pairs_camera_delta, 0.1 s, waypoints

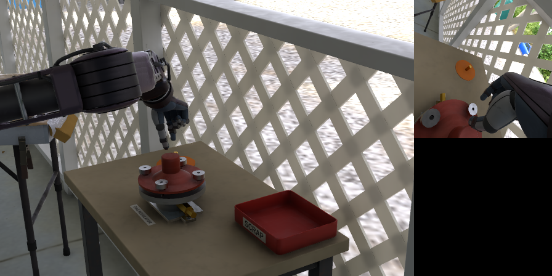R -79 4 1310, 14 93 33, 26 -35 90, 20, tips 13 17 105, 13 62 105, 5 36 62, -8 34 56, -18 32 50. Base. Camera 613, -3 -93 -36

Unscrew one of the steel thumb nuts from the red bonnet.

position x=-31 y=+12 z=-13 rotation rx=+0.5 ry=+12.8 rz=+5.0 grip=-1 thumb thumb_x=+0 thumb_y=+0 thumb_z=+0 index index_x=+0 index_y=+0 index_z=+0 middle middle_x=+0 middle_y=+0 middle_z=+0 ring ring_x=+0 ring_y=+0 ring_z=+0 little little_x=+1 little_y=+0 little_z=-1 | base forward=+0 left=+0 turn_left=+0.0
